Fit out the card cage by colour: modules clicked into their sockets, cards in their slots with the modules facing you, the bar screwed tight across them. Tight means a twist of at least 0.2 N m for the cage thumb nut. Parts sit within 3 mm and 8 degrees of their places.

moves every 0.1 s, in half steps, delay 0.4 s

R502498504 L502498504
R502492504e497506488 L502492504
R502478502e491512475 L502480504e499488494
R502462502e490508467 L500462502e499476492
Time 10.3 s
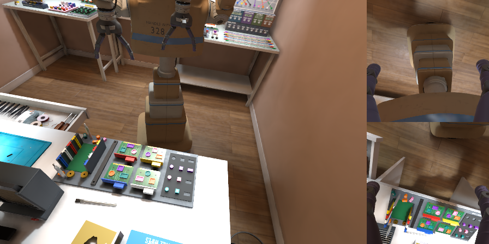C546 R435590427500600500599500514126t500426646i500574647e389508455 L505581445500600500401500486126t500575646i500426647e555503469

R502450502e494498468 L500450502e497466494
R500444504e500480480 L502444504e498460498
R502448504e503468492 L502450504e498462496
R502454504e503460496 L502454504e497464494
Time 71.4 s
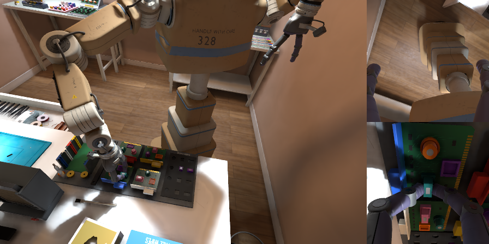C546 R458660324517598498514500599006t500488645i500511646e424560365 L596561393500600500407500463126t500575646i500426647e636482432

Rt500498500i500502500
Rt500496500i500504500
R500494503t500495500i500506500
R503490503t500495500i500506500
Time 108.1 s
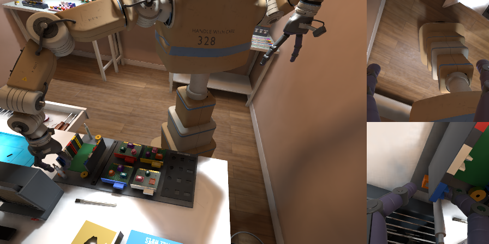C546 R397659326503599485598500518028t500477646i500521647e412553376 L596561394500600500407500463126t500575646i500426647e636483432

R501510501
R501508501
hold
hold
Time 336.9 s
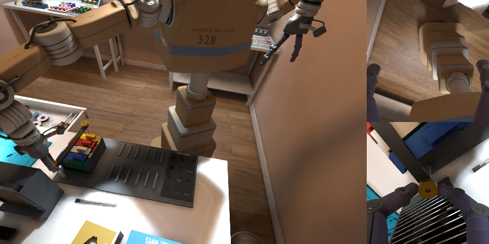C546 R401641321500600501573501432025t500479646i500521646e420554367 L596561393500600500407500463126t500575646i500426647e637482432

R503496506500382500500t500499500
R501496504500424500500
R503496503500470500500
hold
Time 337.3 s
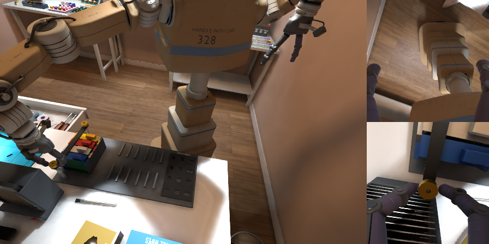C546 R401641321500600501600500499029t500477646i500522646e419552367 L596561394500600500407500463126t500575646i500426647e637482432

hold
R501496504500504500500t500505500i500495500
R501496504500508500500
R503496503500512500500t500505500
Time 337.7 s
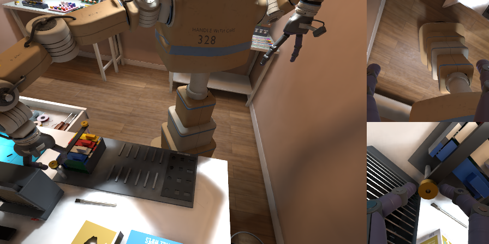C546 R401641321500600501584500554031t500476646i500523646e419551367 L596561393500600500407500463126t500575646i500426647e637482432

R501496504499514501500t500501500i500499500
R501496504499520501500t500506498i500491497
R503496506500530500500t500512495i500482493
R504496504500554500500t500516493i500475489
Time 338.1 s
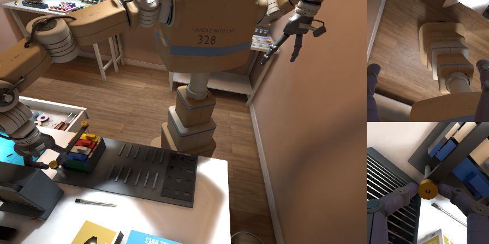C546 R401641321500600501586500551025t500479646i500521647e419552367 L596561394500600500407500463126t500575646i500426647e637482432

R503496503500576500500
R501494504500590500500t500516494
R503494506500594500500
R501496504499596501500
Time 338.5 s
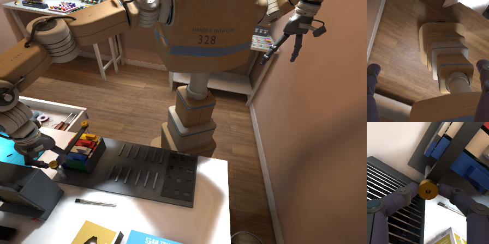C546 R401641322500600501592500538022t500481646i500520646e419552367 L596561394500600500407500463126t500575646i500426647e637482432

R501494504499592501500
R501494504500594500500
R501496504500588500500
R503494503499556501500
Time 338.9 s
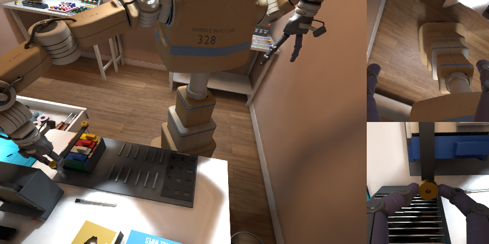C546 R401641321500600501596500471021t500481646i500519646e420553367 L596561393500600500407500463126t500575646i500426647e637482432

hold
hold
hold
R501494504500496500500t500512495i500482493
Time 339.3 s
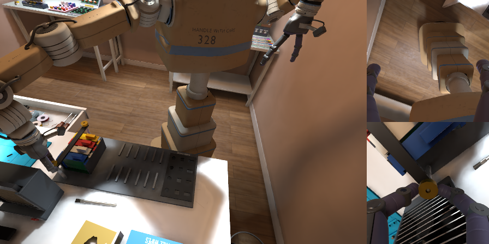C546 R401641321500600501565501424021t500482646i500519646e420554366 L596561394500600500407500463126t500575646i500426647e637482432

R501496504500490500500t500504498i500494498
R503496506499478499500t500499500i500501500
R503494506499460499500t500497500i500503500
R501494504500426500500t500497500i500504500
R501494504500396500500
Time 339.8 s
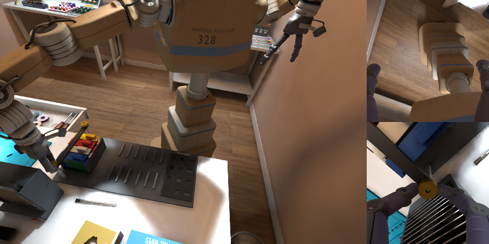C546 R401641321500600501558501418021t500481646i500519646e420554367 L596561394500600500407500463126t500575646i500426647e637482432

R504496504500380500500t500498500
R503496506500376500500t500498500
R504496504500374500500
R501496504500382500500
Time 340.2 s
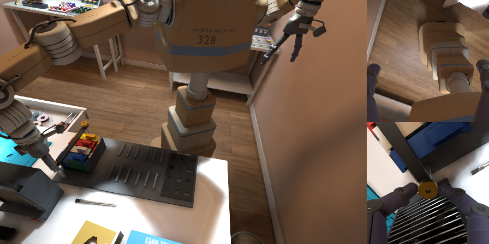C546 R401641321500600501579500439027t500478646i500521646e420554367 L596561394500600500407500463126t500575646i500426647e637482432

R501496504500424500500
hold
hold
hold
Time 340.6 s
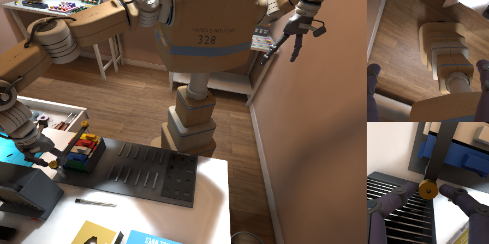C546 R401641321500600501598500522031t500476646i500523646e419552367 L596561394500600500407500463126t500575646i500426647e637482432

R503496506500504500500t500504500i500496500
R503496506500506500500
R501496504499510501500t500504500
R503496503499514501500t500504500i500501500
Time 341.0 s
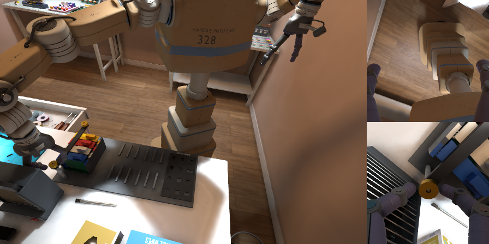C546 R401641321500600501585500553031t500476646i500523646e419552367 L596561393500600500407500463126t500575646i500426647e637482432

R503496503500520500500t500504500
R504496504500530500500t500502499i500496499
R503496506500566500500t500507497i500486496
R503496506500600500500t500513494i500478492
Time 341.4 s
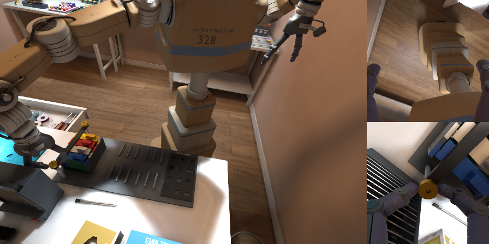C546 R401641322500600501586500551026t500479646i500521646e419552367 L596561394500600500407500463126t500575646i500426647e637482432

R503496506500620500500t500515494i500477491e506502497
R503496506499622501500t500515494
R501496504499626501500
R501496504500616500500
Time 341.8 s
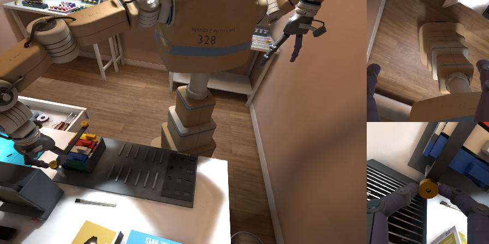C546 R401641321500600501597500524022t500481645i500520646e419552367 L596561393500600500407500463126t500575646i500426647e637482432

R503496506500576500500
hold
Rt500513496i500482493
Rt500508498i500489497
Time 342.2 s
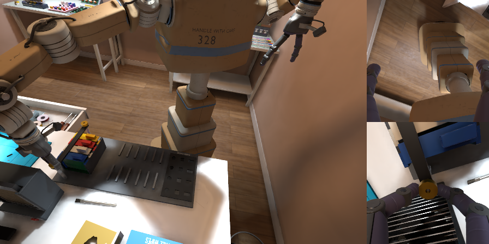C546 R401641321500600501587501451019t500482645i500518646e419553367 L596561393500600500407500463126t500575646i500426647e637482432

Rt500504499i500494498
R501496504500496500500t500502499i500497499
R501496504500490500500t500499499i500500499
R503496503500478500500t500497500i500502500
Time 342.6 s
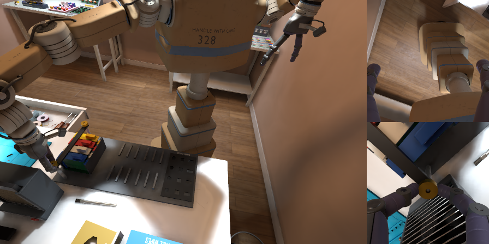C546 R401641322500600501558501418020t500482645i500518646e419553367 L596561393500600500407500463126t500575646i500426647e637482432

R503496503500462500500t500497500i500502500
R504496504500428500500t500498500
R503496506499396499500
R501494504499380499500
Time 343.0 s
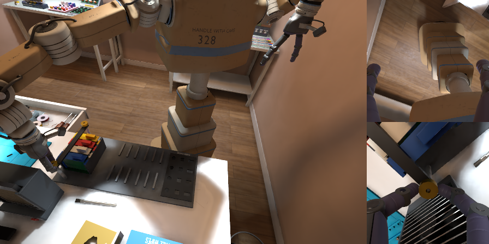C546 R401641322500600501562501421023t500480645i500520646e420553367 L596561393500600500407500463126t500575646i500426647e637482432

R501496504500376500500i500501500
R503496503500374500500t500499500i500502500
R504496504500382500500t500498500
R501494504499424501500
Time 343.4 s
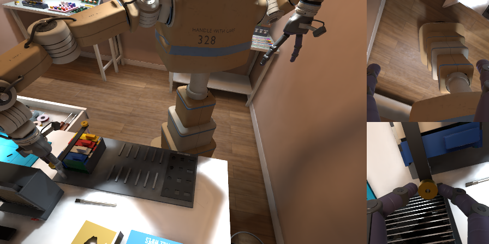C546 R401641322500600501594500467027t500478645i500521646e419553367 L596561393500600500407500463126t500575646i500426647e637482432

Rt500499501
R501496504500496500500
hold
hold
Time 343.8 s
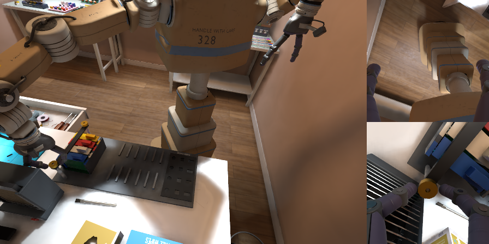C546 R401641321500600501587500549030t500477645i500523646e419551367 L596561393500600500407500463126t500575646i500426647e637482432

R503496506500504500500t500506500i500496501
R503496506500506500500
R501496504500510500500t500506500i500496500
R503496503500514500500t500501500i500494500
